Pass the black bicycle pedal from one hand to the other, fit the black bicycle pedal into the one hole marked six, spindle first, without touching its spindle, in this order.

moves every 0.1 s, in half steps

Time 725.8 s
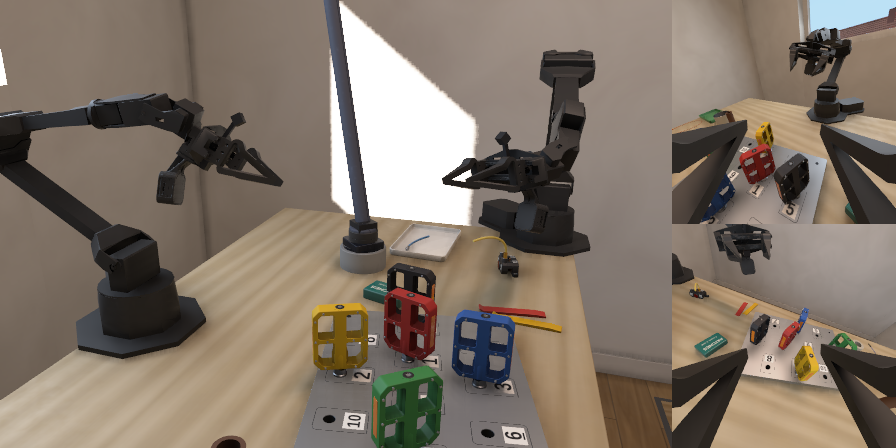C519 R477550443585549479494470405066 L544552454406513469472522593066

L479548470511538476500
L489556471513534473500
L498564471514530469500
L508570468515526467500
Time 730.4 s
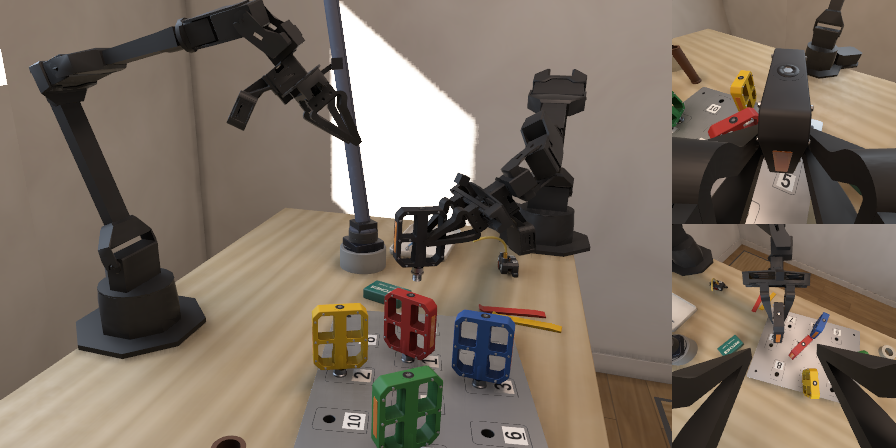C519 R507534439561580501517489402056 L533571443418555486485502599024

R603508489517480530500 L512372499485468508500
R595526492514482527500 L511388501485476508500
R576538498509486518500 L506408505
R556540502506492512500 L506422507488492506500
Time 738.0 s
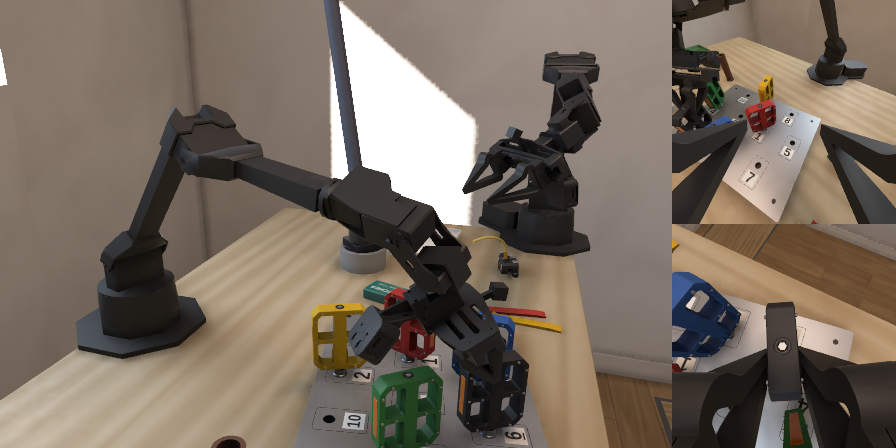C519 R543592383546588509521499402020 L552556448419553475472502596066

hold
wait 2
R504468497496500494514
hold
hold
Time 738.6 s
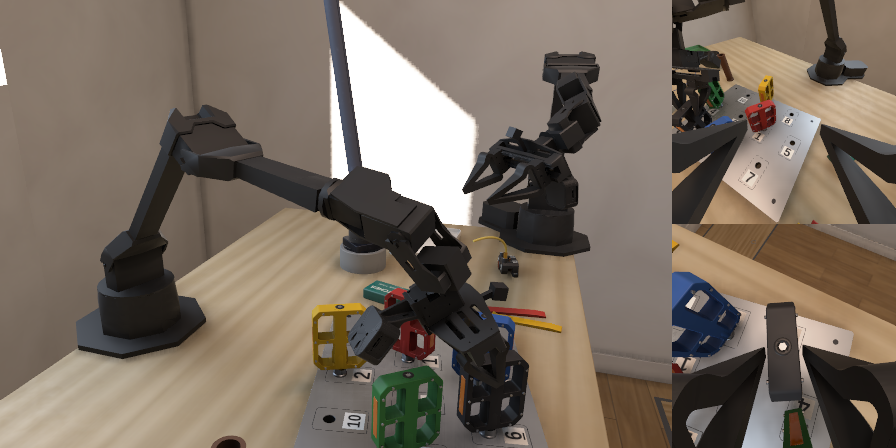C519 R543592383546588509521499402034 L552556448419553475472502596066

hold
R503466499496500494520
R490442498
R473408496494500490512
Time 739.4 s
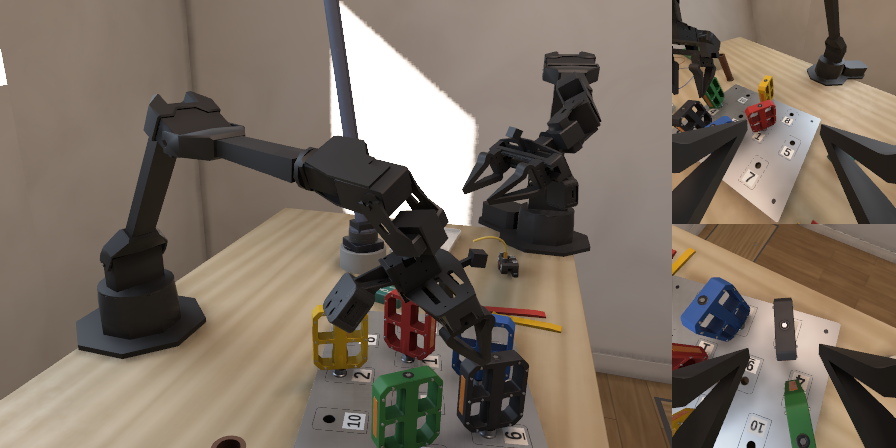C519 R535580382546588510521500402065 L552556448419553475472502596066

R462356491
R469366490490502489500
R478390494
hold
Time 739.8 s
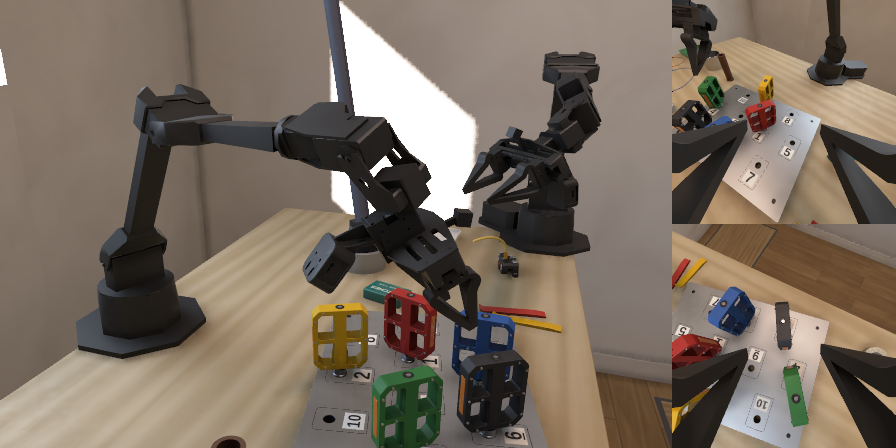C519 R531569380547588509520499402065 L552556448419553475472502596066

hold
hold
hold
hold
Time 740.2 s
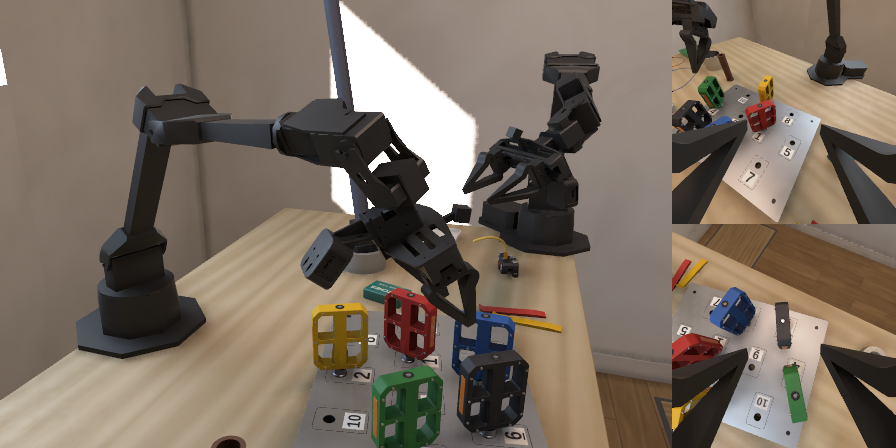C519 R531569380547588509520499402065 L552556448419553475472502596066

hold
hold
hold
hold
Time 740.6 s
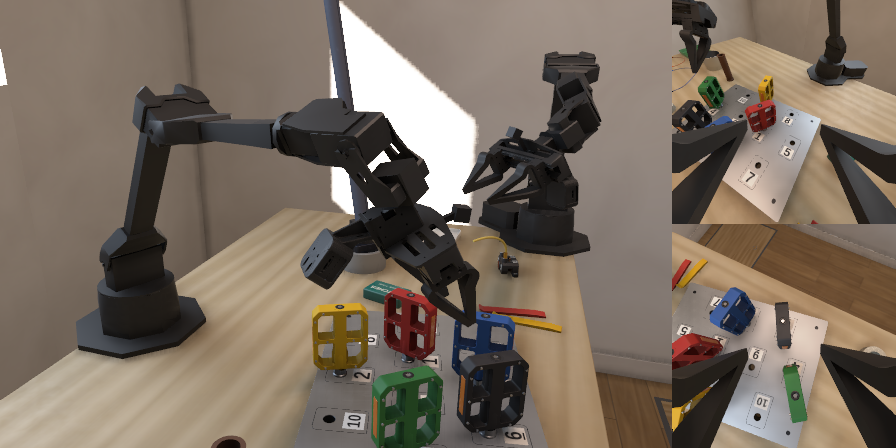C519 R531569380547588509520499402065 L552556448419553475472502596066

hold
hold
hold
hold
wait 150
done
